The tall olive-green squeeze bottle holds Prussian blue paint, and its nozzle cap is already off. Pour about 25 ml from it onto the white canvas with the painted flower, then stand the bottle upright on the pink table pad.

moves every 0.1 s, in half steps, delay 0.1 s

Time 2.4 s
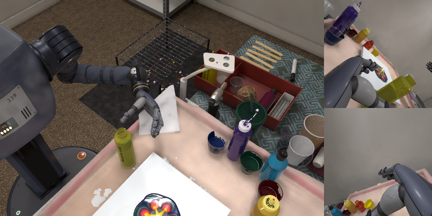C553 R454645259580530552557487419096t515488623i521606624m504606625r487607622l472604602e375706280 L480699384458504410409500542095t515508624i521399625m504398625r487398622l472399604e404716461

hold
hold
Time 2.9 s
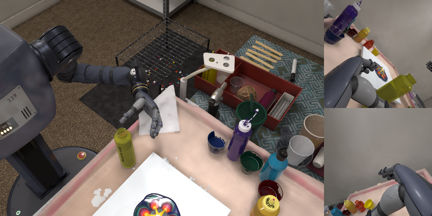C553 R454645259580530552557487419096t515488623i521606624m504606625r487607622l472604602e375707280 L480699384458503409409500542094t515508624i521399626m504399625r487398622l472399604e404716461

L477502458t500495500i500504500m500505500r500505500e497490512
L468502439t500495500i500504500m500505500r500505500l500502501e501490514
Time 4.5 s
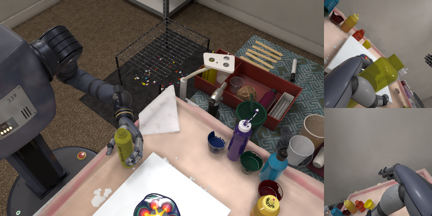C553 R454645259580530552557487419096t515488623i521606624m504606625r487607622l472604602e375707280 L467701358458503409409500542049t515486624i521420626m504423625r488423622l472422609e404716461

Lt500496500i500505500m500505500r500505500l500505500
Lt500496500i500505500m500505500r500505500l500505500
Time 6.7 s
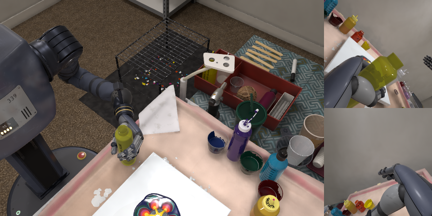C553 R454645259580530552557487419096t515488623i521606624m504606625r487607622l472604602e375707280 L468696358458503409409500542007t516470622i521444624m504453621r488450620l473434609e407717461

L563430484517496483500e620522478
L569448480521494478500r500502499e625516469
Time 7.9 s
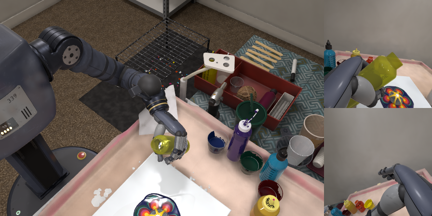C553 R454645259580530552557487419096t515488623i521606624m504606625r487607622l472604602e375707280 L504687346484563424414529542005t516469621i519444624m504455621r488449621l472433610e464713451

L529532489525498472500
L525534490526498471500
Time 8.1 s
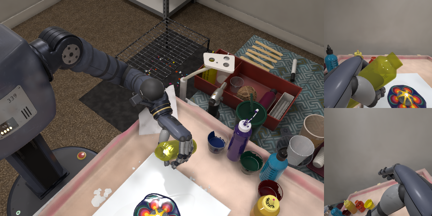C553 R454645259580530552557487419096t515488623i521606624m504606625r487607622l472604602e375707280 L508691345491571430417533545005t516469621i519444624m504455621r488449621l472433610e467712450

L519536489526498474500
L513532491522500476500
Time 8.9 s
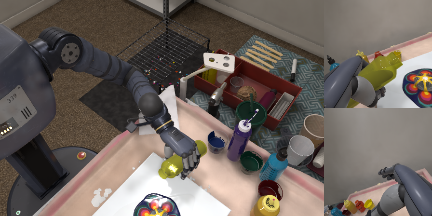C553 R454645259580530552557487419096t515488623i521606624m504606625r487607622l472604602e375707280 L513702343510585448425541553005t516469621i519444624m504455621r488449621l472433610e469711448

hold
hold
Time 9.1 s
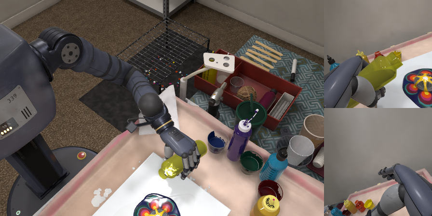C553 R454645259580530552557487419096t515488623i521606624m504606625r487607622l472604602e375707280 L513702343510585448426541553005t516469621i519444624m504455621r488449621l472433610e469711448

L500498500
hold
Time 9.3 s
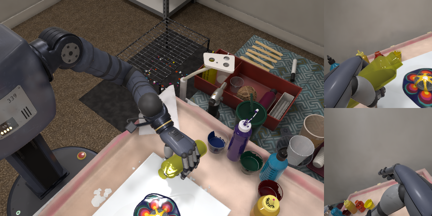C553 R454645259580530552557487419096t515488623i521606624m504606625r487607622l472604602e375707280 L513702343510585448426541553005t516469621i519444624m504455621r488449621l472433610e469711448

hold
hold
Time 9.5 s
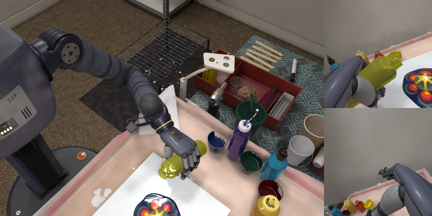C553 R454645259580530552557487419096t515488623i521606624m504606625r487607622l472604602e375707280 L513702343510585448426541553005t516469621i519444624m504455621r488449621l472433610e469711448

hold
L497506500507500493500
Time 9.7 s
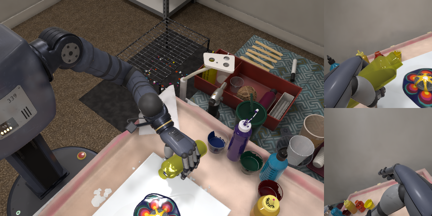C553 R454645259580530552557487419096t515488623i521606624m504606625r487607622l472604602e375707280 L513702343510585448426541553005t516469621i519444624m504455621r488449621l472433610e469711448

L496514498513500488500
L495520496517502483500
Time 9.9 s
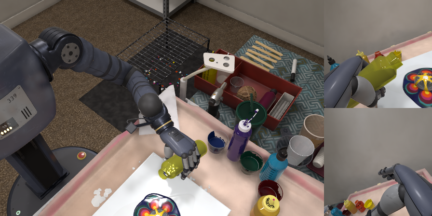C553 R454645259580530552557487419096t515488623i521606624m504606625r487607622l472604602e375707280 L513703343513586451427542554005t516469621i519444624m504455621r488449621l472433610e469711448

L498522497519502482500
L497522500517502483500
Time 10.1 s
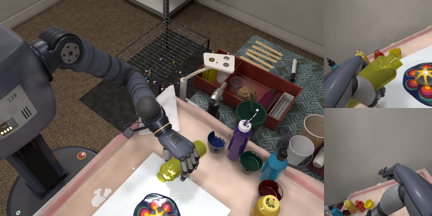C553 R454645259580530552557487419096t515488623i521606624m504606625r487607622l472604602e375707280 L513705343517588455429543556005t516469621i519444624m504455621r488449621l472433610e469711448

L497518500514502485500
L497512500511500487500
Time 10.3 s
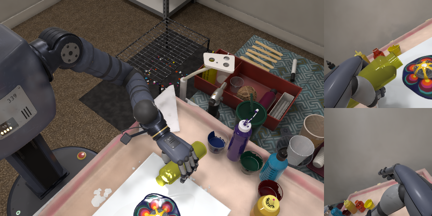C553 R454645259580530552557487419096t515488623i521606624m504606625r487607622l472604602e375707280 L513708343522589460432543560005t516469621i519444624m504455621r488449621l472433610e469711447

L500506500507500493500
hold
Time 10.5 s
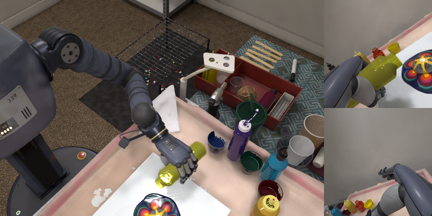C553 R454645259580530552557487419096t515488623i521606624m504606625r487607622l472604602e375707280 L513709343526589464434544561005t516469621i519444624m504455621r488449621l472433610e469712447

hold
L498498501
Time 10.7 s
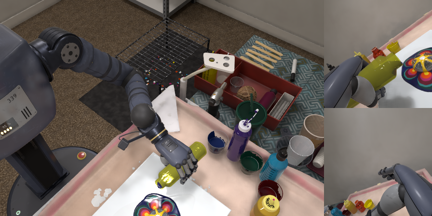C553 R454645259580530552557487419096t515488623i521606624m504606625r487607622l472604602e375707280 L513710343527590465435544562005t517469621i519444624m504455621r488449621l472433610e469712447

hold
hold
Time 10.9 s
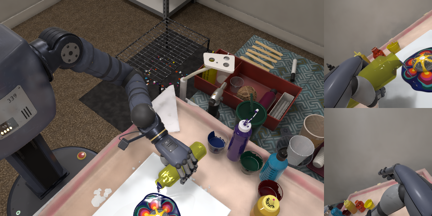C553 R454645259580530552557487419096t515488623i521606624m504606625r487607622l472604602e375707280 L513710343527590465435544562005t516469621i519444624m504455621r488449621l472433610e469712447

hold
hold
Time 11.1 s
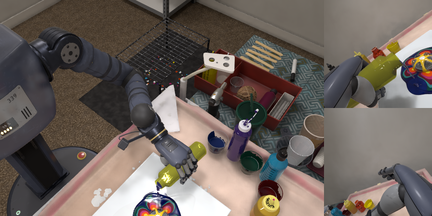C553 R454645259580530552557487419096t515488623i521606624m504606625r487607622l472604602e375707280 L513710343527590465435544562005t516469621i519444624m504455621r488449621l472433610e469712447

hold
hold
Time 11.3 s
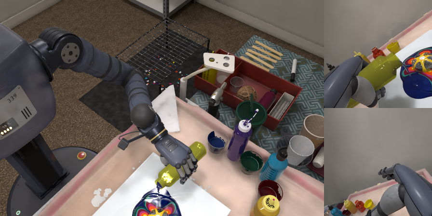C553 R454645259580530552557487419096t515488623i521606624m504606625r487607622l472604602e375707280 L513710343527590465435544562005t516469621i519444624m504455621r488449621l472433610e469712447

L500500500502500499500
hold
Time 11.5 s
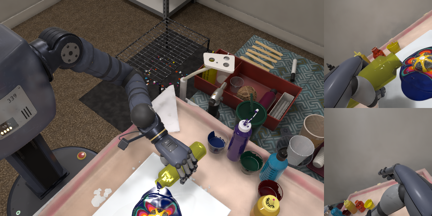C553 R454645259580530552557487419096t515488623i521606624m504606625r487607622l472604602e375707280 L513710343527590465435544562005t516469621i519444624m504455621r488449621l472433610e469712447

L500498500502500499500
L498498501
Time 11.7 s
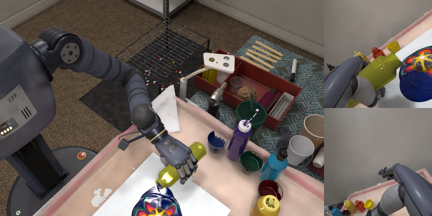C553 R454645259580530552557487419096t515488623i521606624m504606625r487607622l472604602e375707280 L513710343527590465435544562005t516469621i519444624m504455621r488449621l472433610e469712447

hold
hold
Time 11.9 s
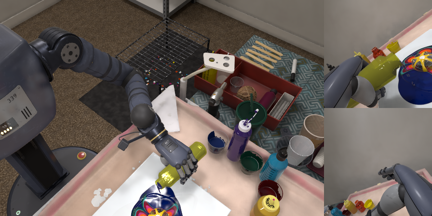C553 R454645259580530552557487419096t515488623i521606624m504606625r487607622l472604602e375707280 L513710343528590466435544562005t516469621i519444624m504455621r488449621l472433610e469712447

hold
hold
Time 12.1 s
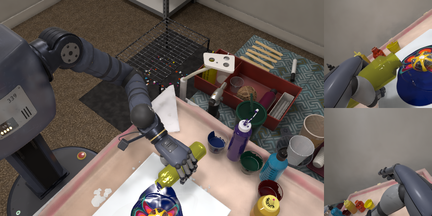C553 R454645259580530552557487419096t515488623i521606624m504606625r487607622l472604602e375707280 L513710343528590466435544562005t516469621i519444624m504455621r488449621l472433610e469712447

hold
hold
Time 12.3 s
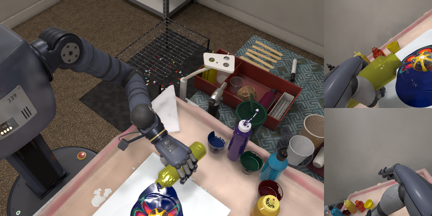C553 R454645259580530552557487419096t515488623i521606624m504606625r487607622l472604602e375707280 L513710343528590466435544562005t516469621i519444624m504455621r488449621l472433610e469712447

hold
hold
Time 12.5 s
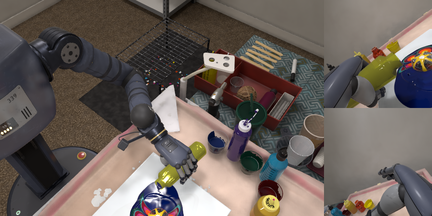C553 R454645259580530552557487419096t515488623i521606624m504606625r487607622l472604602e375707280 L513710343528590466435544562005t516469621i519444624m504455621r488449621l472433610e469712447

hold
hold
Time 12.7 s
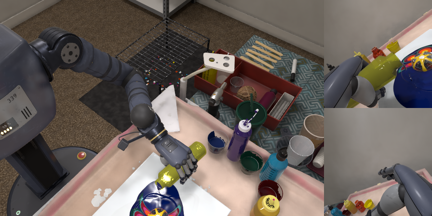C553 R454645259580530552557487419096t515488623i521606624m504606625r487607622l472604602e375707280 L513710343528590466435544562005t516469621i519444624m504455621r488449621l472433610e469712447

hold
hold
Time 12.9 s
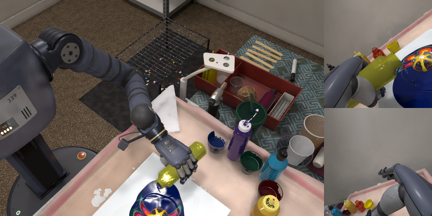C553 R454645259580530552557487419096t515488623i521606624m504606625r487607622l472604602e375707280 L513710343528590466435544562005t516469621i519444624m504455621r488449621l472433610e469712447

hold
hold
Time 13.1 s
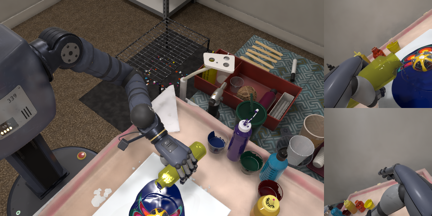C553 R454645259580530552557487419096t515488623i521606624m504606625r487607622l472604602e375707280 L513710343528590466435544562005t516469621i519444624m504455621r488449621l472433610e469712447

hold
hold
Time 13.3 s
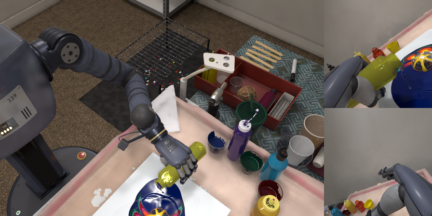C553 R454645259580530552557487419096t515488623i521606624m504606625r487607622l472604602e375707280 L513710343528590466435544562005t516469621i519444624m504455621r488449621l472433610e469712447

hold
hold
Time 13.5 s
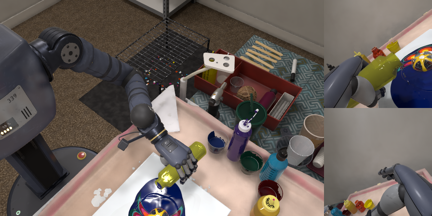C553 R454645259580530552557487419096t515488623i521606624m504606625r487607622l472604602e375707280 L513710343528590466435544562005t516469621i519444624m504455621r488449621l472433610e469712447

hold
hold
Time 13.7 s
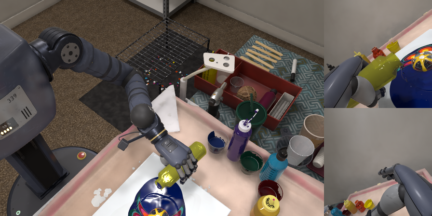C553 R454645259580530552557487419096t515488623i521606624m504606625r487607622l472604602e375707280 L513710343528590466435544562005t516469621i519444624m504455621r488449621l472433610e469712447

hold
hold
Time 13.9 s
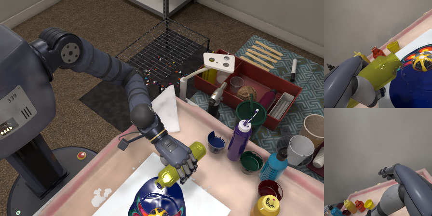C553 R454645259580530552557487419096t515488623i521606624m504606625r487607622l472604602e375707280 L513710343528590466435544562005t516469621i519444624m504455621r488449621l472433610e469712447

hold
hold
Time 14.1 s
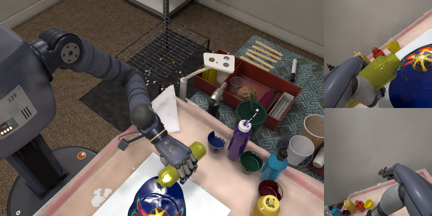C553 R454645259580530552557487419096t515488623i521606624m504606625r487607622l472604602e375707280 L513710343528590466435544562005t516469621i519444624m504455621r488449621l472433610e469712447

hold
hold
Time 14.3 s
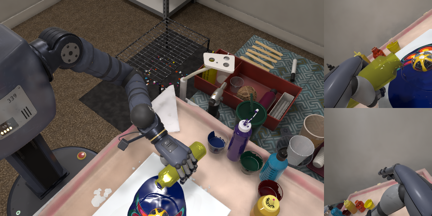C553 R454645259580530552557487419096t515488623i521606624m504606625r487607622l472604602e375707280 L513710343528590466435544562005t516469621i519444624m504455621r488449621l472433610e469712447

L499492498497500502500
L497484500493500507500
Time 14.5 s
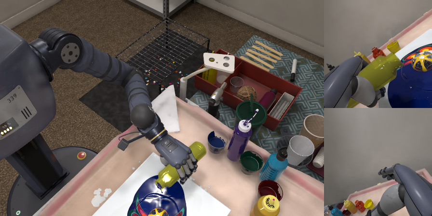C553 R454645259580530552557487419096t515488623i521606624m504606625r487607622l472604602e375707280 L513710343528590466435544562005t516469621i519444624m504455621r488449621l472433610e469712447

L493472500486500515500
L488462501481500521500
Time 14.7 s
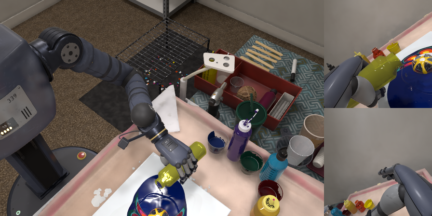C553 R454645259580530552557487419096t515488623i521606624m504606625r487607622l472604602e375707280 L513709343525589463434544561005t516469621i519444624m504455621r488449621l472433610e469712447

L485458503478500524500
L482460506476500525500
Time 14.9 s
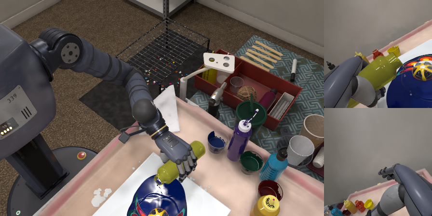C553 R454645259580530552557487419096t515488623i521606624m504606625r487607622l472604602e375707280 L511705342518588456431543558005t517469621i519444624m504455621r488449621l472433610e469711447

L477460506476500525500
L476462508478500524500
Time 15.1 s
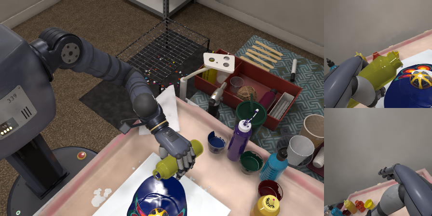C553 R454645259580530552557487419096t515488623i521606624m504606625r487607622l472604602e375707280 L509700343510585448427542554005t516469621i519444624m504455621r488449621l472433610e469712448

L474462509479502525500
L473466510479502525500
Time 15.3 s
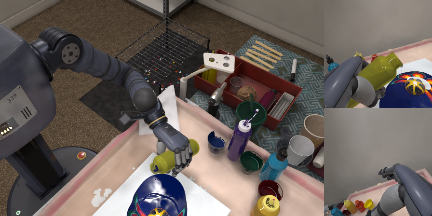C553 R454645259580530552557487419096t515488623i521606624m504606625r487607622l472604602e375707280 L506696343503580441423539550005t516469621i519444624m504455621r488449621l472433610e467712449

L471466511479502525500
L469470512479502525500
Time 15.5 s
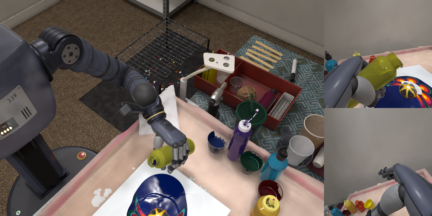C553 R454645259580530552557487419096t515488623i521606624m504606625r487607622l472604602e375707280 L503692344494575434420536548005t516469621i519444624m504455621r488449621l472433610e466713450

L469472515478502524500
L469474515479502525500
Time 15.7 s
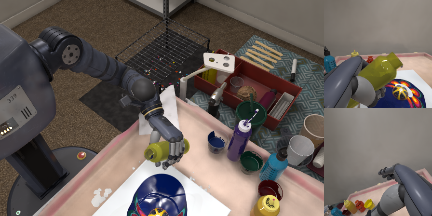C553 R454645259580530552557487419096t515488623i521606624m504606625r487607622l472604602e375707280 L499688345487568428417532545005t516469621i519444624m504455621r488449621l472433610e463714450

L467478516479502525500
L466482517477502526500
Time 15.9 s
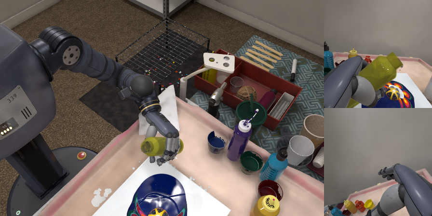C553 R454645259580530552557487419096t515488623i521606624m504606625r487607622l472604602e375707280 L496685346480560422414527543005t516469621i519444624m504455621r488449621l472433610e459715452

L464486519476502525500
L462490520478504524500
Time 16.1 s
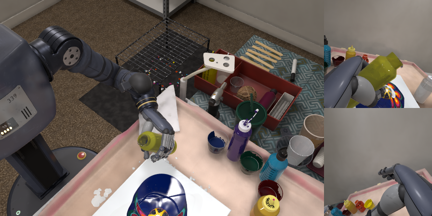C553 R454645259580530552557487419096t515488623i521606624m504606625r487607622l472604602e375707280 L492683348474550418412522542005t516469621i519444624m504455621r488449621l472433610e454717453

L460496519479504525500
L460502519479504525500
